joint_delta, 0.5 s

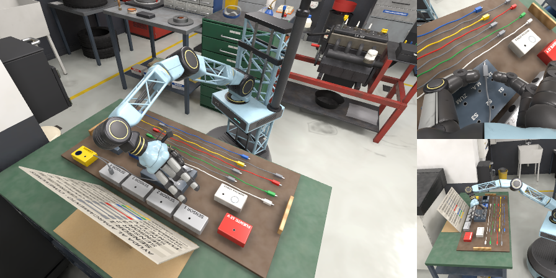R joints -6 58 44 49 6 106 -34, 687 425 68, -66 29 -69, 29 95 12, 24, tips 0 -25 158, 30 124 158, 0 22 160, -30 124 157. Torso joints 241. Base. Camera 933 887 704, -44 -58 -68, -82 56 5

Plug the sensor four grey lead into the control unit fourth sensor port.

R497502500489500508502501t500500500i500502499m500500500r500500500 B500500500
